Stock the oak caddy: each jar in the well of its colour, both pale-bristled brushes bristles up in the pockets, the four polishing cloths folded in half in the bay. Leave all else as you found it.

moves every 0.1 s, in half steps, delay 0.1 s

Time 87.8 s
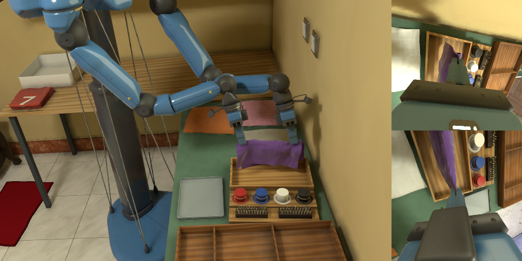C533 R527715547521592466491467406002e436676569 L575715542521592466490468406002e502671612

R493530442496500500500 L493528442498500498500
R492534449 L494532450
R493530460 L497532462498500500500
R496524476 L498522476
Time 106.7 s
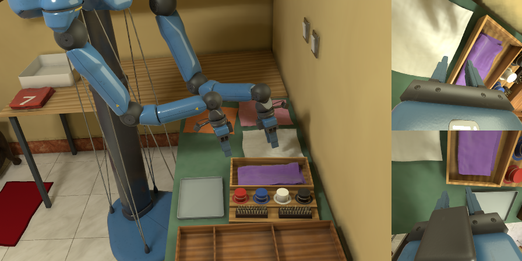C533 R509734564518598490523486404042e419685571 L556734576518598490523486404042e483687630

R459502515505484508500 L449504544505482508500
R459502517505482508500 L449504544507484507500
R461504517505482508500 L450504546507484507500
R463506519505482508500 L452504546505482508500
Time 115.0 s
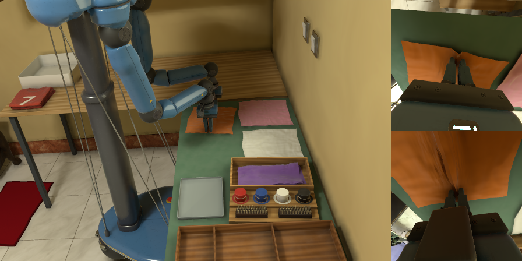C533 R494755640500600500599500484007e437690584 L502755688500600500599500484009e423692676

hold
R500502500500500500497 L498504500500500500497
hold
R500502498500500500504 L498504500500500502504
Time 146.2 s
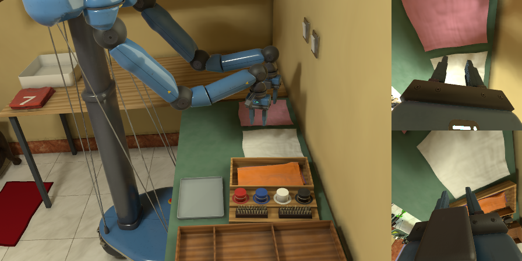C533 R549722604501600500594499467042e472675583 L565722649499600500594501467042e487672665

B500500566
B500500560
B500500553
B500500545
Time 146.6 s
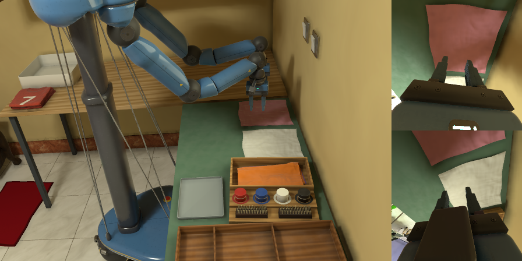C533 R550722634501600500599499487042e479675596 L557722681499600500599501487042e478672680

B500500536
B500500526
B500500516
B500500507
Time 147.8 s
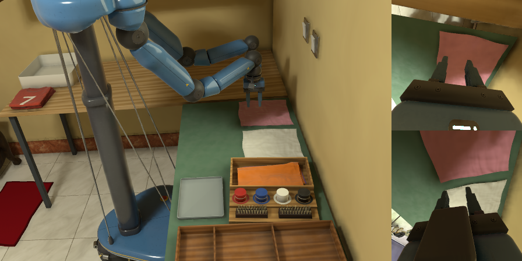C533 R549730644501600500600499494042e481682603 L552730692499600500600501494042e473679686

R500546500e500542500 L500546500e500542500
R500542500e500542500 L500542500e500542500
R500538500e500542500 L500538500e500542500
R500538500e500542500 L500538500e500542500
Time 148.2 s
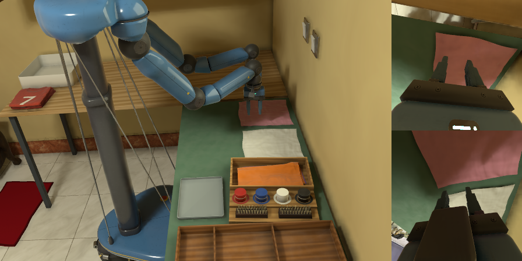C533 R549740644501600500600499494042e481692603 L552740692499600500600501494042e473688686

R500536500e500542500 L500536500e500542500
R500528500e502540502 L500528500e500540500
L500512500
hold
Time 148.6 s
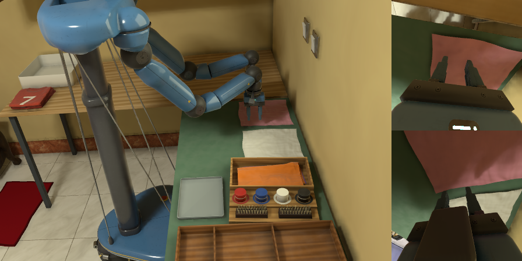C533 R550746644501600500600499494042e481699603 L553746692499600500600501494042e473696686

R498498500
hold
hold
R508502501 L506500501
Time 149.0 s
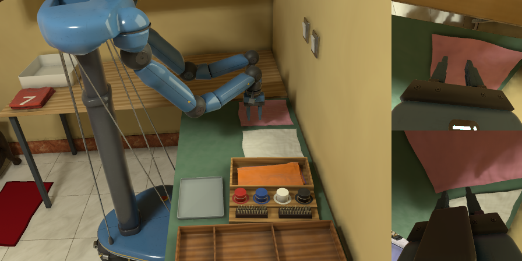C533 R549746644501600500600499494042e481699603 L552746692499600500600501494042e473695686

R518502503 L516500503
R533500505 L533500507
R543500510 L545502510
R549502512 L551502512
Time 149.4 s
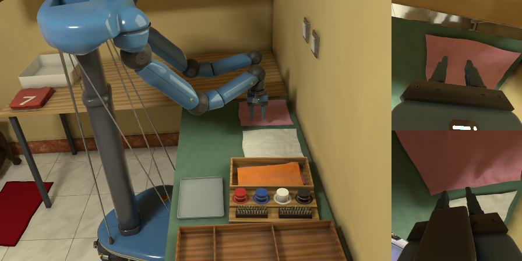C533 R556746645501600500600499494042e487694605 L559746693499600500600501494042e480690687

R549504510 L549504510
R541504509 L541504509
R531506505 L529506506
R518510503 L516510503
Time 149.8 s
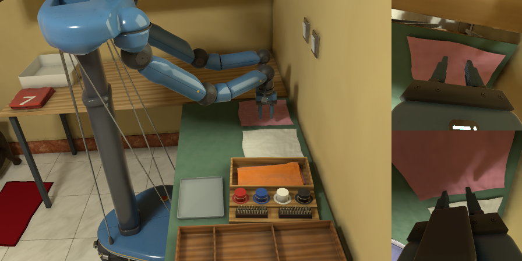C533 R565747647500600500600500494042e495686608 L568747695499600500600501494042e489678688

R508516501 L508514501
R504524502 L504524502
R500530500 L502530500
R500524500 L500524500
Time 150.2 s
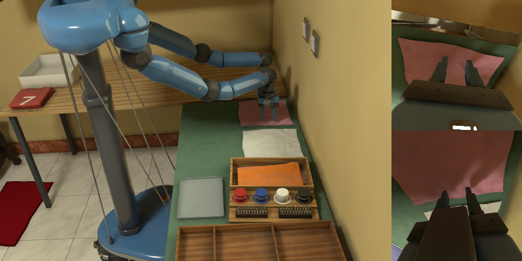C533 R566752647500600500600500494042e496684609 L569752695499600500600501494042e493674688

R500514500 L500514500
R500508500 L500510500
R498508500 L500508500
R500506500 L500506500
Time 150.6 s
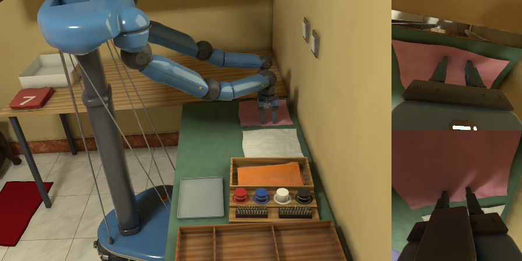C533 R566755647501600500600499494042e497684609 L569755696499600500600501494042e494671689

R500506500 L498506500
hold
hold
R500504500500500500494 L500504500500500500493
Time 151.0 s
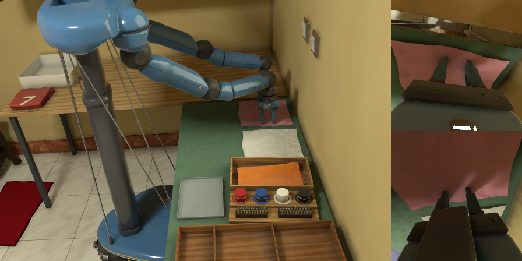C533 R566755647501600500600499494042e497683609 L569755696500600500600500494042e494670689

hold
hold
L498504500500500502504
hold
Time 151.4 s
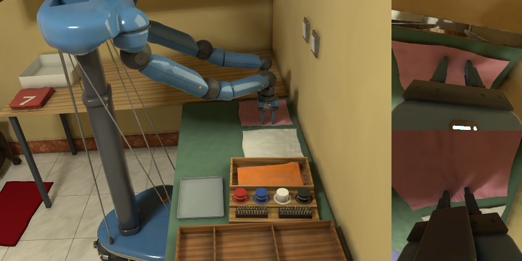C533 R566755647501600500600499494037e497683609 L569755696500600500600500494036e495670689

hold
hold
R500504500500500500496 L498504500500500500496
hold
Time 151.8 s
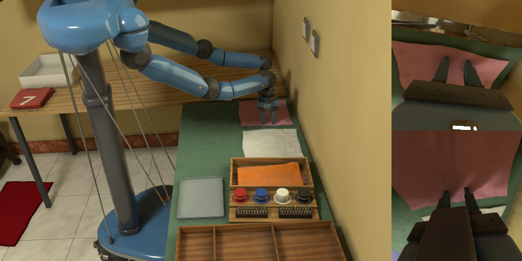C533 R566755647500600500600500494037e497683609 L569755696500600500600500494036e494671688

hold
hold
hold
hold
R500504500500500500495 L498504500498500502495
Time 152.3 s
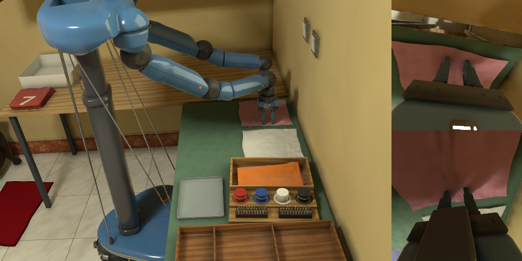C533 R566755647500600500600500494033e497683609 L569755696500600500600500494033e494671688

hold
hold
hold
R500504500500500500495 L498504500500500500496
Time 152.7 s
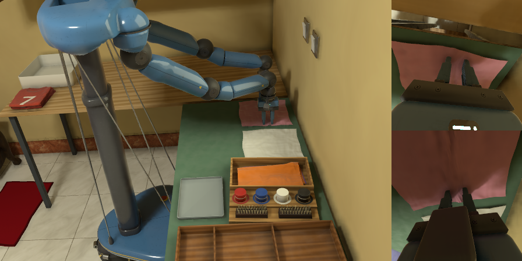C533 R566755647500600500600500494029e497683609 L569755695500600500600500494028e495669689

hold
hold
hold
R500504500500500500495 L498504500500498502495
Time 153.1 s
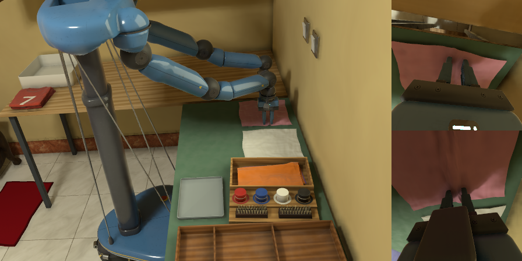C533 R566755647500600500600500494020e497683609 L569755696500600500600500494020e494670689

hold
hold
hold
R500504500500500500496 L498504500500500500495
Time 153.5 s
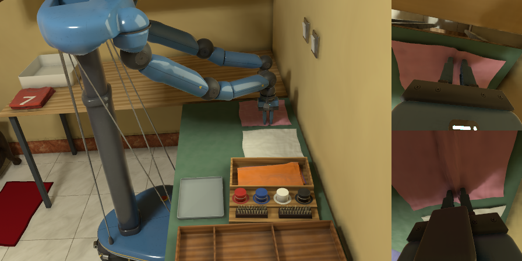C533 R566755647500600500600500494020e497683609 L570755696500600500600500495020e495669689

hold
hold
hold
R500504500500498500495 L498504500500500502496
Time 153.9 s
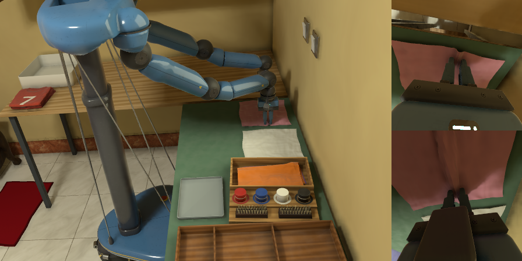C533 R566755647500600500600500494016e497683609 L570755695500600500600500495015e495670689

hold
hold
hold
R500504500500500500497 L498504500500500500496
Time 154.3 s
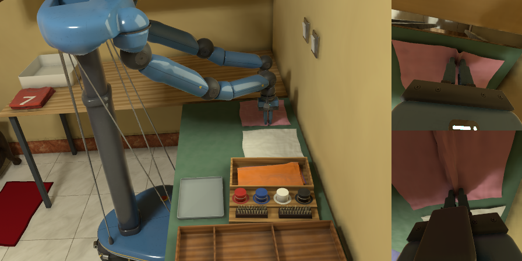C533 R566755647501600500600499495012e497683609 L570755695500600500600500495012e495669689

hold
hold
hold
R500504498500502500497 L498504500500500500497
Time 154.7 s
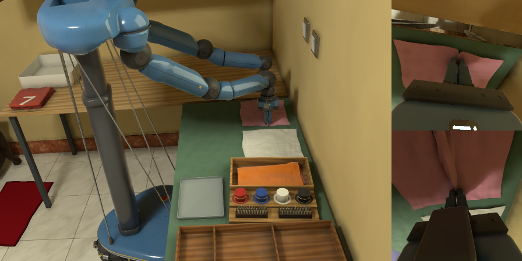C533 R566755647501600500600499495008e497683610 L569755695500600500600500495008e495670689

hold
R500504498500500500504 L498504500500500502504
hold
hold
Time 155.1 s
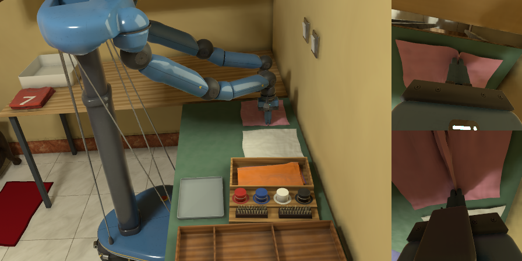C533 R566755647501600500600499495003e497683609 L569755695499600500600501495002e495669689

hold
R500504498500500500495 L498504500500500500495
hold
hold
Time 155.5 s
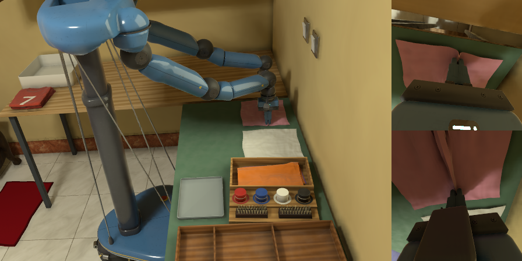C533 R566755647501600500600499495003e497683609 L569755695500600500600500495003e495670689

hold
hold
hold
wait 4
R500498498 L498498500
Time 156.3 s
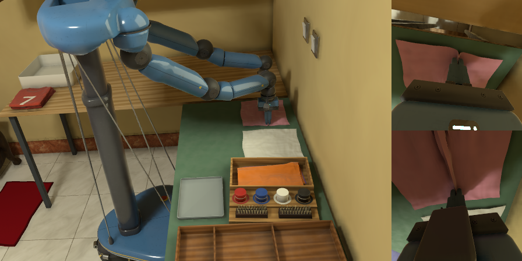C533 R566755647501600500600499495002e497683609 L569755695500600500600500495002e495670689

R500490498 L498490500500500498500
R498474498500500496500 L498474500500500496500
R496460500500500494500 L498460500500500494500
R496452498499500492500 L496450500499500492500
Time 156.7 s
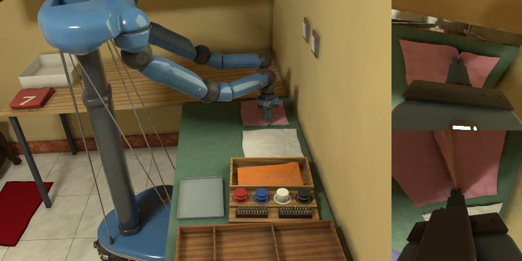C533 R566750647503600500600497494002e494686608 L569750695502600500600498495002e489679688

R496446498499500490500 L494446500499500490500
R494446499499500488500 L496446498499500488500
R494444499499500486500 L496446498501502488500
R494446497499502484500 L496446498501502486500
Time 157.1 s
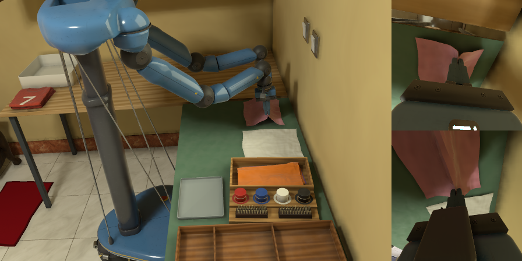C533 R565738647513599500599487494002e489691607 L568738695511599499599489494002e482687688

R492446497501502484500 L496446498501502484500
R494446499501502484500 L496446498501502484500
R494450500501502484500 L498448500501502484500
R492450501501504484500 L500450502503504482500
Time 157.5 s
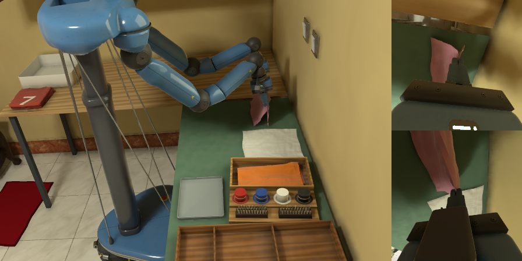C533 R563725647526596500596474492002e485695606 L568725695525597500596475492002e477692687

R490452503501506484500 L502452502503506482500
R490452505501508482500 L504452504503506484500
R488452505501508482500 L506452503501508484500
R488458505501508484500 L506458503501508484500
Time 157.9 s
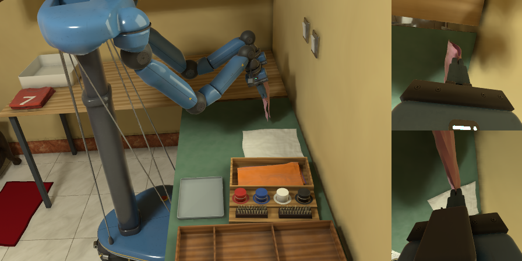C533 R561716648538593500592463487002e481698607 L568716695536593499593464487002e475694688

R493464507501508486500 L506466505501508486500
R495476506501506490500 L504476504501506490500
R496486502501504494500 L502484502501504494500
R498494500
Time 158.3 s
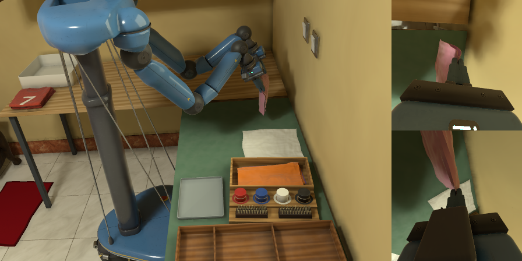C533 R560710649545589499588456483002e479698608 L569710696543590498589457483002e474695688

L502498500
hold
hold
hold
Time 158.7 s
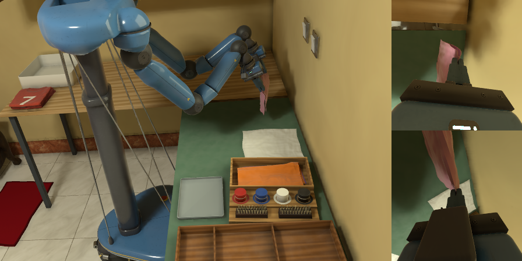C533 R560710649545589499588456483002e479698608 L570710696543590498589457483002e474695688

hold
L498498502
hold
hold
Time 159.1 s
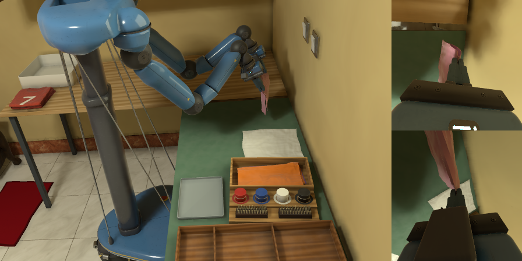C533 R560710649545589499588456483002e479698608 L569710696543590498589457483002e474695689

hold
hold
hold
hold
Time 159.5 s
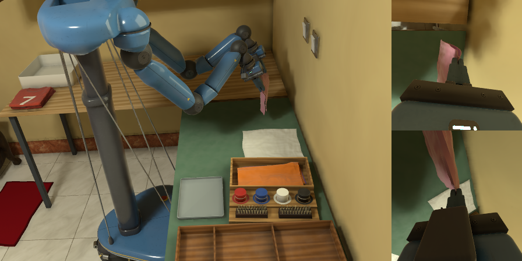C533 R560710649545589499588456483002e479698608 L569710696543590498589457483002e474695689

B500500494
B500500484
B500500473
L500500498 B500500464
